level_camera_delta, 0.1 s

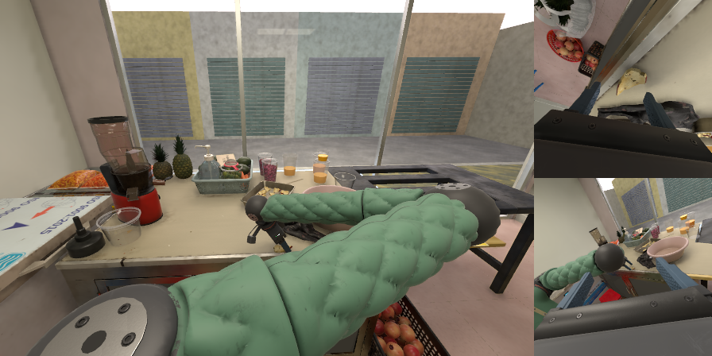R 551 174 238, -68 7 73, 73 21 65, 110. L 53 550 670, 42 88 20, -44 0 90, 76. Camera 1392, 0 38 93, 100 1 0

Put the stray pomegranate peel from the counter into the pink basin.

R500500500500500500500 L498501501500502500500
